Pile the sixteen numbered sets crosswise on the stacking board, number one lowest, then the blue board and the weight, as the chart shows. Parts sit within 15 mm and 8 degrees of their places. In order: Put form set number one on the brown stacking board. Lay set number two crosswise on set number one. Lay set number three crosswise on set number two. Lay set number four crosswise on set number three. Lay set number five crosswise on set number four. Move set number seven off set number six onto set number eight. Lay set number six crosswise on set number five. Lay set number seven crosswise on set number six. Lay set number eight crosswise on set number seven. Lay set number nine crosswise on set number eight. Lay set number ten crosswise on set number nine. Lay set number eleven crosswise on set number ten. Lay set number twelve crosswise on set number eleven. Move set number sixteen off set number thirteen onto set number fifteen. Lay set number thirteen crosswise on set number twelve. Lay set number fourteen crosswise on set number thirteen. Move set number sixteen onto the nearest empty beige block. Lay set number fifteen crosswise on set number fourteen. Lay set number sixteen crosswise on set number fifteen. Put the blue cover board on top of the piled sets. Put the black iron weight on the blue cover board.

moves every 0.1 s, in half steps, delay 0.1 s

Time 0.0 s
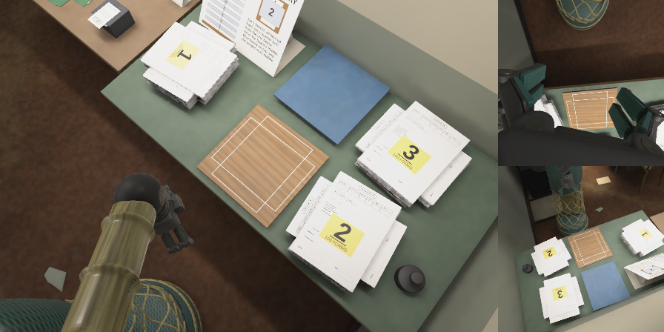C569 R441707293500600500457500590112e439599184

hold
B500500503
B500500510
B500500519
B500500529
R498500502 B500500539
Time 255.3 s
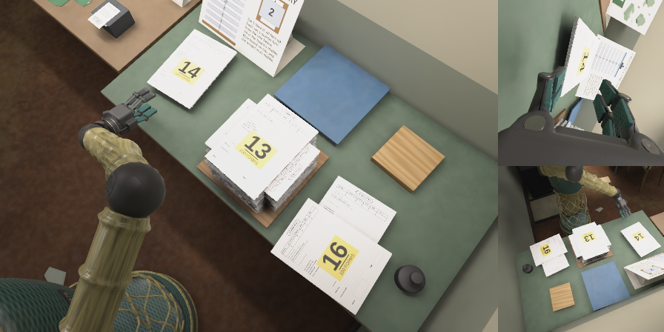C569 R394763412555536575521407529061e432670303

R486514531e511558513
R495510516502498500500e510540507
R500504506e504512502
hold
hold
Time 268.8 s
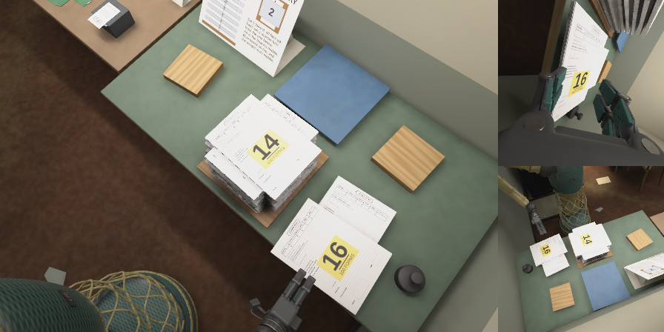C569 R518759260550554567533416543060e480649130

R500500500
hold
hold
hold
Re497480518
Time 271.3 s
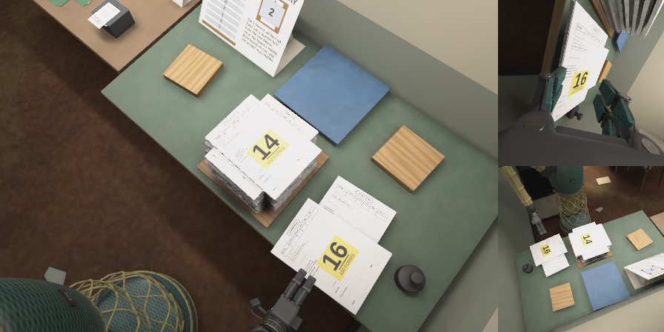C569 R518759259550554567533416543060e467613192

hold
hold
R507536490508500492479
R519572481517500485472
R530578492517500489500
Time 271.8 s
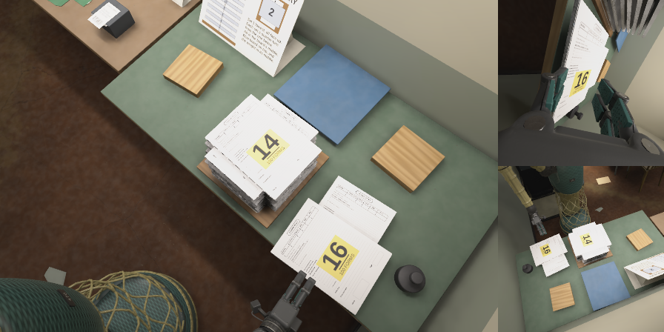C569 R519761259551552568531414542055e471616192

R531556510510500493500e562572505
R521534527504500496500e536544534
R518520537
R518516537
R514512529
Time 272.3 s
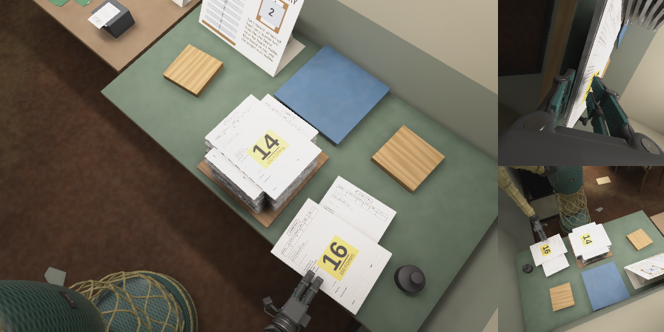C569 R527776263554542572525409534032e487633196

R511506513
R508504500
hold
R496498502500498500468
hold
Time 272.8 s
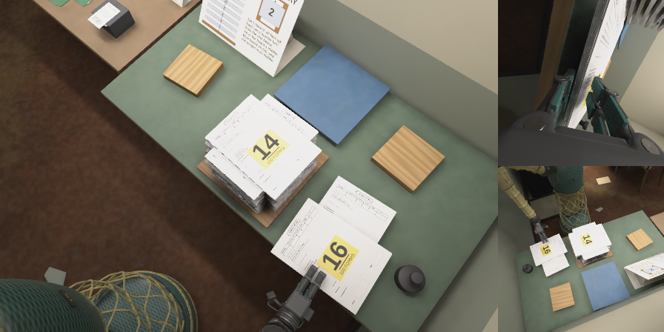C569 R529778266554543573526409534032e489636197

hold
hold
R500500500498500500500
R498488500502502498500
R498476498508502494500
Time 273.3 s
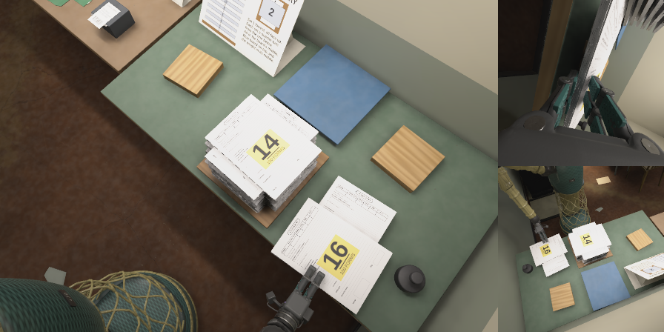C569 R529777266554540574524408532021e489637196

R498464496512500491500
R496456494513500489500
R494452494515502487500
R492454494517502487500
R492458494513500489500
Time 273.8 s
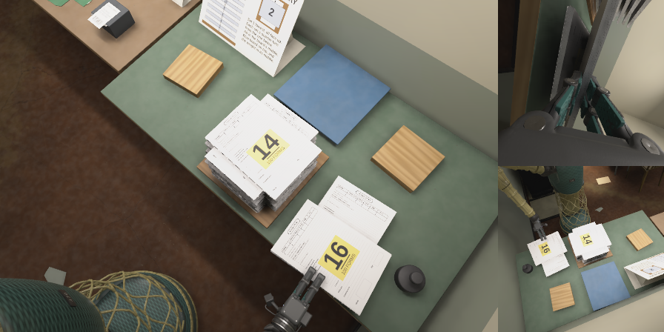C569 R529768265558524578514403519011e490638187

R494456494512498491500
R494470496508500494500
hold
R500496502
hold
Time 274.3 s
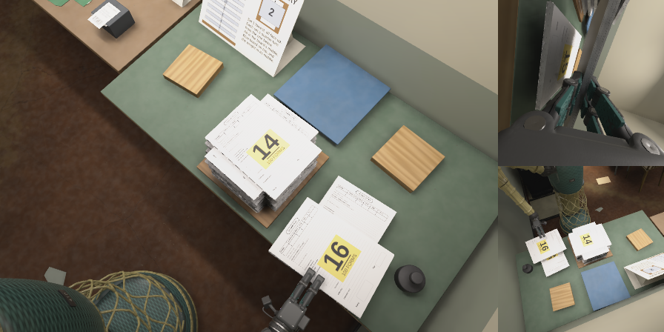C569 R527760264559515579509401512011e489636182

hold
R498496500504500496500
R511492515
R532486542504502498500
R552482565502504500500e499494546
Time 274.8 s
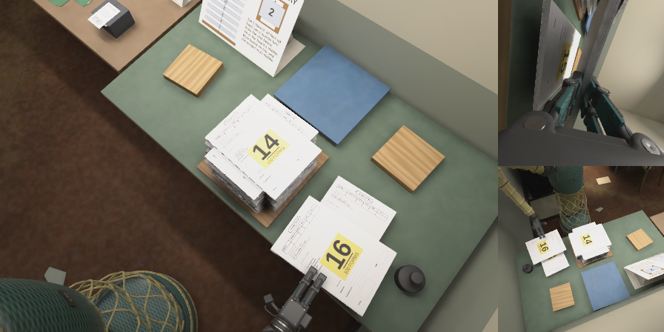C569 R530760266559514579509401512011e489637182

R560480579e497494556
R565482583500504498500e499500560
R566484580500506498500
R565488583502504500500
R565488585502504500500
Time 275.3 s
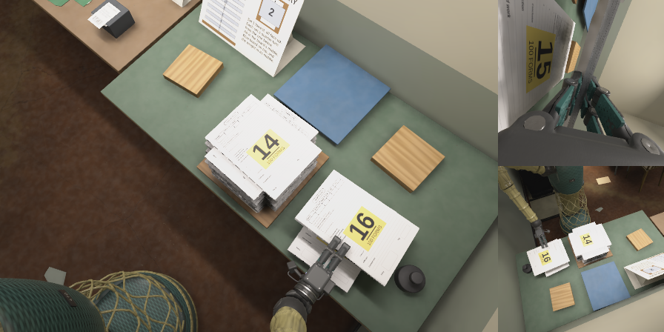C569 R548756287563517576511401513011e489636198

R567490584500506498500
R565492585500506498500e502520572
R565494585502504498500e502524572
R565496585502504498500
R567500582502506500500
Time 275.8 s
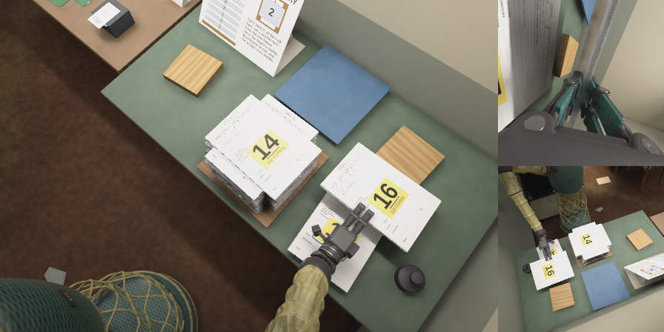C569 R565756308566519573513402514011e489641215

R567504582500506500500
R565506583500504498500e504548570
R563510583502504498500
R560514577502504498500
R554518567502504498500
